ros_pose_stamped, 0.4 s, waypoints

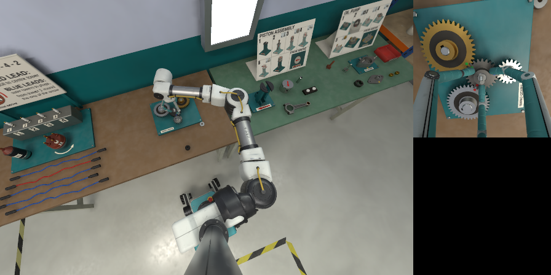R 690 -68 49, -1 0 -100, -75 66 0, 36, tips 0 -25 199, 21 12 199, -21 12 199. Base. Camera 113 -29 959, 32 -15 -93, -43 -90 0
pose: {position: {x: 0.6899, y: -0.0684, z: 0.0493}, orientation: {x: 0.412, y: -0.911, z: -0.001, w: 0.003}}
gripper: {position: 0.0361}
thumb: {thumb_x: 0.0000, thumb_y: -0.0246, thumb_z: 0.1987}
index: {index_x: 0.0209, index_y: 0.0123, index_z: 0.1993}
middle: {middle_x: -0.0214, middle_y: 0.0118, middle_z: 0.1992}
base: {forward: 0.0000, left: 0.0000, turn_left: 0.000}

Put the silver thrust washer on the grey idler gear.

pose: {position: {x: 0.6842, y: -0.0737, z: 0.0937}, orientation: {x: 0.413, y: -0.911, z: -0.001, w: 0.003}}
gripper: {position: 0.0507}
thumb: {thumb_x: 0.0000, thumb_y: -0.0318, thumb_z: 0.1997}
index: {index_x: 0.0260, index_y: 0.0151, index_z: 0.1993}
middle: {middle_x: -0.0257, middle_y: 0.0151, middle_z: 0.1992}
